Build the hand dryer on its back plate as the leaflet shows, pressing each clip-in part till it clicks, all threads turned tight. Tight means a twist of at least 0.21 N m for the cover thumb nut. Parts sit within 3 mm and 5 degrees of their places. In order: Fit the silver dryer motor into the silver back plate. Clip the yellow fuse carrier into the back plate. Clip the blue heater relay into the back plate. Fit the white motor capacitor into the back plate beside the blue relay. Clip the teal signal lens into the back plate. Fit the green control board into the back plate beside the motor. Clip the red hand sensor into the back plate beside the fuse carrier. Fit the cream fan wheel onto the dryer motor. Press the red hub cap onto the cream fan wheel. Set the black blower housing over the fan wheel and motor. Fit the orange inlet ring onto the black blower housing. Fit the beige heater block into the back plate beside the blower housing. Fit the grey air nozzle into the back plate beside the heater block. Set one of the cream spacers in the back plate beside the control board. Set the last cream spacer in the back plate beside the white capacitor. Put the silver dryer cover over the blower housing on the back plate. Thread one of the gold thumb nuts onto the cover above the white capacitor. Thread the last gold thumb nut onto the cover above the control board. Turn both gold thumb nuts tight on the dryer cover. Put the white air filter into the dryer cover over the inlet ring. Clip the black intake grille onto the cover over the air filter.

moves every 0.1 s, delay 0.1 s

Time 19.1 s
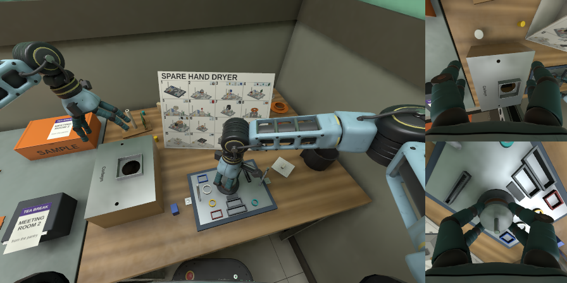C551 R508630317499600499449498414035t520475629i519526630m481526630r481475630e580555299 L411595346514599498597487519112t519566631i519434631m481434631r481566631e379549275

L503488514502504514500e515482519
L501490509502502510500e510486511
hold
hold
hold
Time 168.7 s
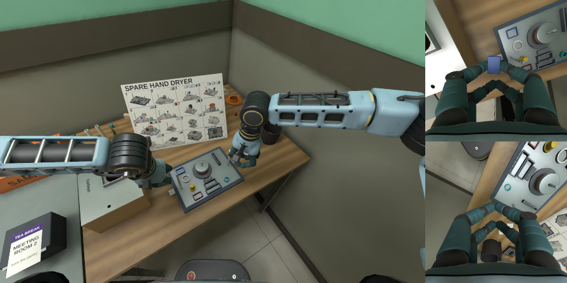C551 R520619329500600500414500551000t519492630i519505630m481506630r481493630e587544296 L453618315500597525600500499012t519511629i519483630m481495627r481504628e381550279

L507503538501557499500
L507516538501556499500
R500500499 L506533536501554499500
L506548533501549499500
L505560526501541499500
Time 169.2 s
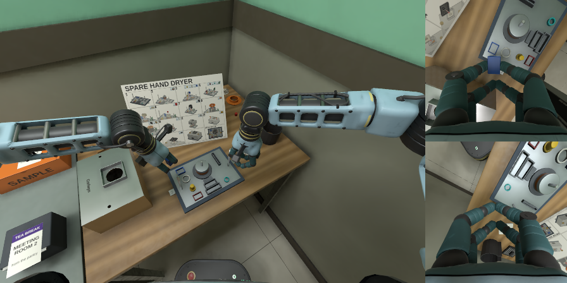C551 R520619329500600500414500551000t519492630i519505630m481506630r481493630e587544296 L456625330518597518572499431012t519511629i519483630m481495627r481504628e383552281

L504565519501531500500
R500499499i500497498 L502558511502520500500
L501547505501511500500
L501529501501505500500
Ri500497499
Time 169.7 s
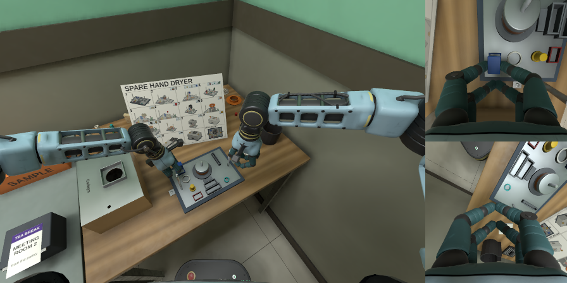C551 R520619329500600500414500551000t519492630i519505630m481506630r481493630e587544296 L457646336523597512549499413012t519511629i519483630m481495627r481504628e389560287

hold
Lt500465475i500552448m500541456
hold
hold
L500501498501499501500
L501503498502497502500
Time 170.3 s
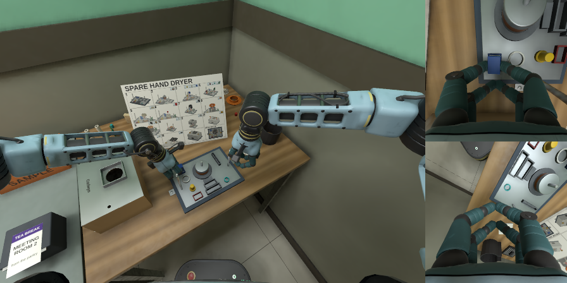C551 R520619329500600500414500551000t519492630i519505630m481506630r481493630e586544296 L457647336523597513549500413012t519511629i519483630m481495627r481504628e390561287

L501504498503497503500e505499505
L501504498
L501504499
Ri500496499 L500505499
L501505498
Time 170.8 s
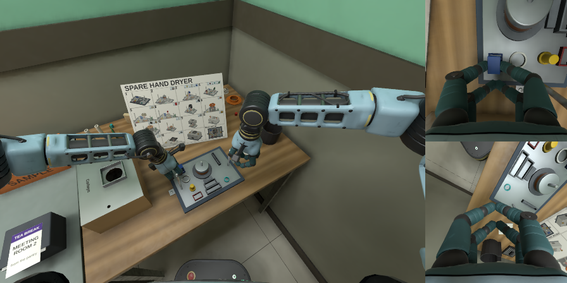C551 R520619329500600500414500551000t519492630i519505630m481506630r481493630e587544296 L457649336520597516551504414012t519511629i519483630m481495627r481504628e391560288

hold
Ri500496498 L500499499
hold
hold
Lt500466476i500552447
